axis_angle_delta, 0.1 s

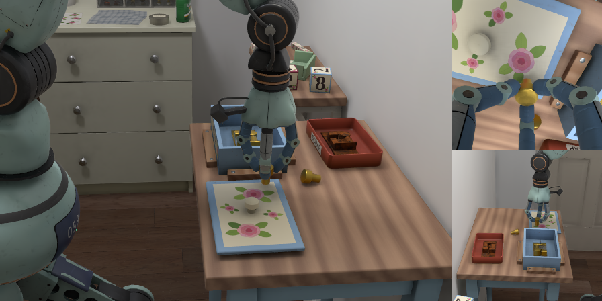R 402 -58 59, 1 0 -100, 9 100 0, 19, tips 0 -17 146, 15 8 145, -16 10 146. Base. Camera 346 -911 541, -1 88 -47, 100 3 2

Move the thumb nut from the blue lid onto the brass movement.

position: -0.2 1.1 3.0; rotation: -0.04 0.06 1.00 7.0; gripper: 0.4; thumb: 0.0 1.9 -1.0; index: -2.5 -1.4 -1.6; middle: 2.5 -1.5 -1.6
base: 0.0 0.0 0.0
